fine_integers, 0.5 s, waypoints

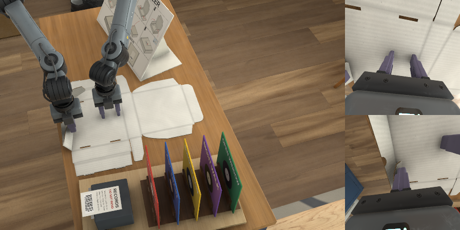R 290 -238 44, 0 1 -100, 40 92 1, 0. L 303 -90 15, 0 0 -100, 47 88 0, 45. Base. Camera 1112 -497 1181, -45 39 -80, 65 76 1
28976,-23765,4401,6446,30744,106,0,30274,-9048,1478,7543,30460,-23,4483,0,0,0

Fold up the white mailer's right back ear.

32247,-21733,10684,830,31378,17,5002,30246,-8758,2481,7374,30552,18,4619,-17,41,-2
